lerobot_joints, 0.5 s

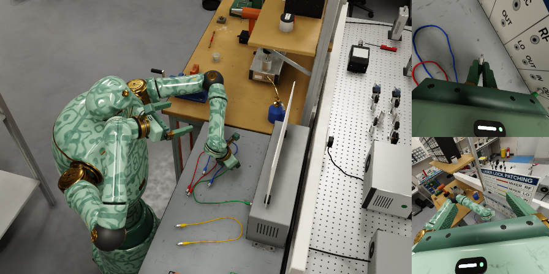R joints 116 39 -42 118 -113 86 19, 367 -47 565, 54 79 -29, 81 -58 -8, 110. L joints 105 30 -111 108 -148 110 92, 506 194 91, 34 38 -86, 74 -67 -1, 12. Torso joints 347. Base. Camera 752 -866 1475, -22 63 -75, 95 32 -1
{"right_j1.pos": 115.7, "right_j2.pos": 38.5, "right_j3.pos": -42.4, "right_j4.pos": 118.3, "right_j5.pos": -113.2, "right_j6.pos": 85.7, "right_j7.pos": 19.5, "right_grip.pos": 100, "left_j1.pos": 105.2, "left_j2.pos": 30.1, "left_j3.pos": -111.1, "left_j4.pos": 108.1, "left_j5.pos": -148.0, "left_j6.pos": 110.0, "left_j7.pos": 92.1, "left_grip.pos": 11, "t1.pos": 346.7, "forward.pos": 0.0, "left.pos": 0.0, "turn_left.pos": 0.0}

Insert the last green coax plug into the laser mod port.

{"right_j1.pos": 115.7, "right_j2.pos": 38.6, "right_j3.pos": -42.3, "right_j4.pos": 118.3, "right_j5.pos": -113.2, "right_j6.pos": 85.7, "right_j7.pos": 19.4, "right_grip.pos": 100, "left_j1.pos": 105.0, "left_j2.pos": 16.8, "left_j3.pos": -106.2, "left_j4.pos": 100.6, "left_j5.pos": -145.2, "left_j6.pos": 102.0, "left_j7.pos": 79.4, "left_grip.pos": 0, "t1.pos": 346.7, "forward.pos": 0.0, "left.pos": 0.0, "turn_left.pos": 0.0}
